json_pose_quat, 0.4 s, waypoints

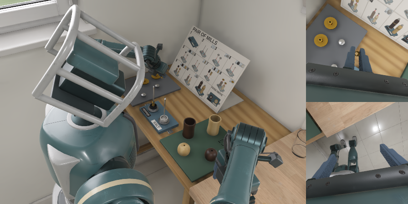R 333 -250 324, 0 0 -100, 0 -100 0, 110. L 441 522 147, 46 31 -83, 55 -83 0, 11. Base. Camera 15 -558 977, 25 71 -66, 95 -32 2
{"right": {"position": [0.333, -0.250, 0.324], "rotation": [0.000, 1.000, 0.000, 0.000], "gripper": 0.110}, "left": {"position": [0.441, 0.522, 0.147], "rotation": [0.085, -0.917, -0.276, -0.275], "gripper": 0.011}, "base": [0.000, 0.000, 0.000]}

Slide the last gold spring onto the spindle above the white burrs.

{"right": {"position": [0.333, -0.250, 0.325]}, "left": {"position": [0.400, 0.381, 0.191], "rotation": [0.061, -0.938, -0.195, -0.281], "gripper": 0.000}}
